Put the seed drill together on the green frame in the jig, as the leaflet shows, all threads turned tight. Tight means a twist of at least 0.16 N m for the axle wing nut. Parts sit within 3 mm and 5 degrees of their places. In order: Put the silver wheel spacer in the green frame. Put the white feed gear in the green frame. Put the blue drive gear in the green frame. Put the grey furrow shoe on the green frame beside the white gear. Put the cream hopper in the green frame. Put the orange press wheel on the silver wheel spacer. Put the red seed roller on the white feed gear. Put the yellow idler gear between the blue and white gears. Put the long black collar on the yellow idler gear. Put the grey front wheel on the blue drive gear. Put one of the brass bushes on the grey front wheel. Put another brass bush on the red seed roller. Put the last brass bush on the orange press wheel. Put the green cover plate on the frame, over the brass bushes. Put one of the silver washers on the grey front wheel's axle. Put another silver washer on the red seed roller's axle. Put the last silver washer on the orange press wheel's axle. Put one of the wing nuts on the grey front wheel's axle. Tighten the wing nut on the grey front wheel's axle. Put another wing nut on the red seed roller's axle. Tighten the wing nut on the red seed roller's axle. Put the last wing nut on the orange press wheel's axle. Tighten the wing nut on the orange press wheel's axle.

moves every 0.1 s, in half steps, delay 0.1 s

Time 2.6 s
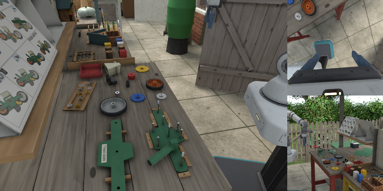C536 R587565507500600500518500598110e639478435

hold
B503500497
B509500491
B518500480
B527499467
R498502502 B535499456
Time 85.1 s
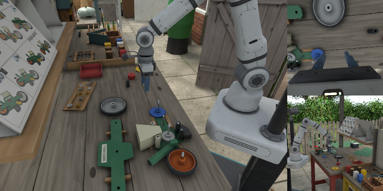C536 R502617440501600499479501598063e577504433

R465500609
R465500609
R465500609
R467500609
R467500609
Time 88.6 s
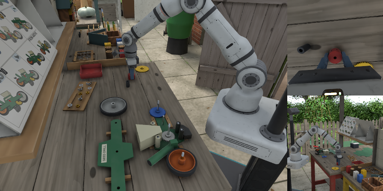C536 R484637497501600500479500598042e553527462

R500500500500500500490
R500500500500500500490
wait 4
R500484500
R502464500
R502436498
R504416491
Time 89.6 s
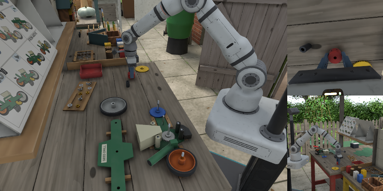C536 R484634497501600500479500598041e554526462

R510412467
R520424441
R530452416
R533478403
R534494399
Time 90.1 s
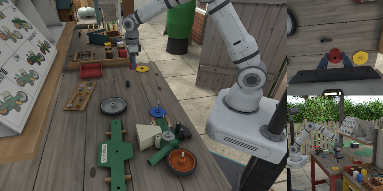C536 R488615486500600500479500598041e564515453

R534498397
R536498397
R535498395
R536498397
R534498397
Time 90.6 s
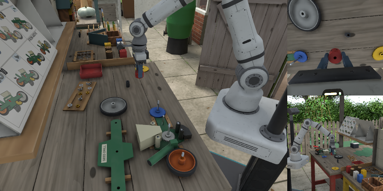C536 R497614459501600500479500598041e574506440

R536498397
R536498397
R534498397
R534498397
R536498397
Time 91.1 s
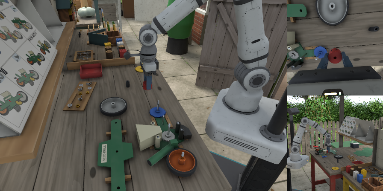C536 R507614431501600501479499598041e583502430

R536498397
R533500395
R533498395
R534498397
R534498399
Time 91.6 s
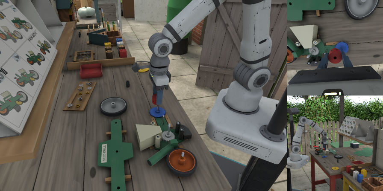C536 R516614404501600501479499598041e589500422

R530498406
R526500419
R518508441
R512514461
R506516480
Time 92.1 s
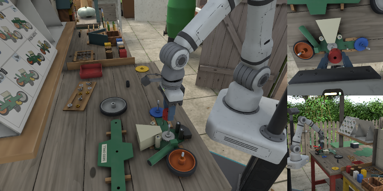C536 R524614381500600501479499598041e591500416

R503512493
R500508500
hold
hold
hold
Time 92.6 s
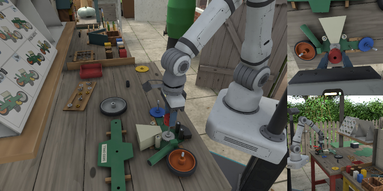C536 R525617379501600500479500598041e589501414

hold
R500504500
R500512500
R500516500
R500514500
R500510500
R500510500
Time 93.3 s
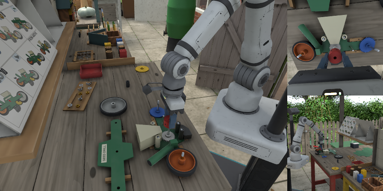C536 R525620379501600500479500598041e588502413

hold
hold
hold
R500512500
R500524500
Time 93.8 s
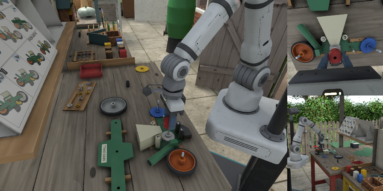C536 R525621379501600500479500598041e587502413

R500536500
R500538502
R500536500
R500528500
R500520500
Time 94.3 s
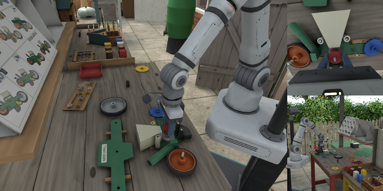C536 R525630379501600500479500598041e582504410

R500512500
hold
hold
R500500500500500500511
hold
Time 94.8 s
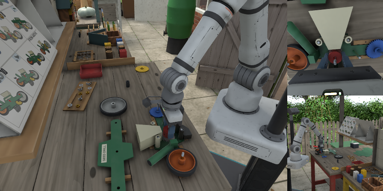C536 R525633379501600500479500598041e580505409

hold
hold
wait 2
R500484500
R500466500
R500444500
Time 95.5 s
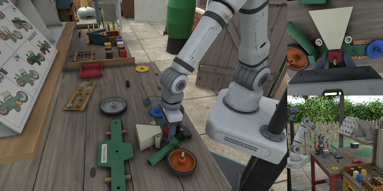C536 R525632379501600500479500598052e581505409

R500434502
R497440515
R495458534500500500489
R490480561
R487494586
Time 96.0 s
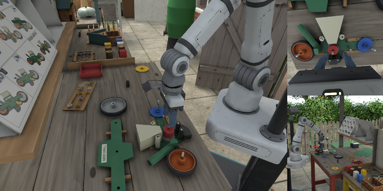C536 R524617382500600500479500598052e589501415

R485500603
R482500608
R482500610
R480500610
R480500610
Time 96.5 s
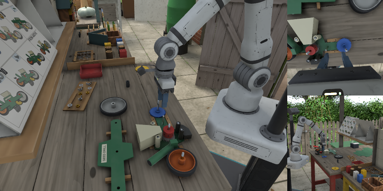C536 R520617408501600499479501598041e591500424

R480500610
R482500612
R482500612
R482500612
R480500610
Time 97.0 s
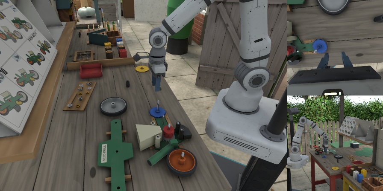C536 R515617437501600499479501598041e588500432

R482500610
R482502612
R480500612
R480500612
R482500610
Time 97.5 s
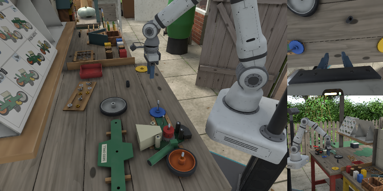C536 R510617467501600499479501598041e581503443

R482500610
R482500610
R482500610
R482500610
R482500610
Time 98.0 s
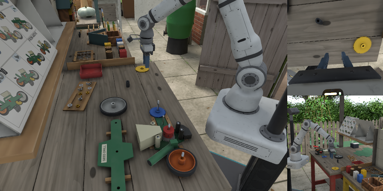C536 R505617496501600499479501598041e573510456

R482504610
R485510603
R488530582
R491550555
R494554528
